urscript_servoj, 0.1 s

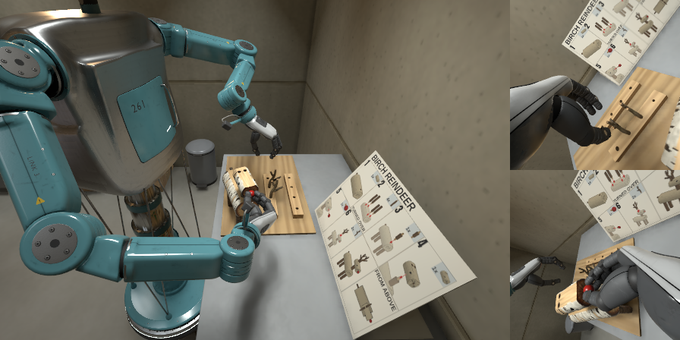R joints 37 34 -47 69 123 -64 20, 439 -91 1013, -52 85 0, 74 45 -50, 9, tips 15 34 123, 24 57 124, 7 59 125. L joints 77 38 -101 122 30 -87 93, 428 143 1005, 1 10 -99, -100 -5 -2, 34, tips 15 -22 124, 24 -71 125, 6 -72 125. Torso joints 433. Base. Camera 550 -574 1460, -17 79 -59, 97 22 1
servoj([0.6376, 0.5886, -0.8140, 1.2129, 2.1534, -1.1130, 0.3570]) # right
rq_move(232) # right
set_thumb([0.015, 0.034, 0.123]) # right
set_index([0.024, 0.057, 0.124]) # right
set_middle([0.007, 0.059, 0.125]) # right
servoj([1.3434, 0.6589, -1.7618, 2.1299, 0.5243, -1.5165, 1.6269]) # left
rq_move(164) # left
set_thumb([0.015, -0.022, 0.124]) # left
set_index([0.024, -0.071, 0.125]) # left
set_middle([0.006, -0.072, 0.125]) # left
set_torso([0.433])
set_base([0.000, 0.000, 0.0000])

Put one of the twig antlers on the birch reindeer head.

servoj([0.6379, 0.5897, -0.8136, 1.2150, 2.1539, -1.1126, 0.3582]) # right
rq_move(255) # right
set_thumb([0.016, 0.048, 0.118]) # right
set_index([0.022, 0.050, 0.122]) # right
set_middle([0.006, 0.052, 0.122]) # right
servoj([1.3390, 0.6090, -1.7643, 2.0842, 0.5509, -1.6110, 1.7689]) # left
set_middle([0.006, -0.071, 0.125]) # left
set_base([0.000, 0.000, -0.0001])
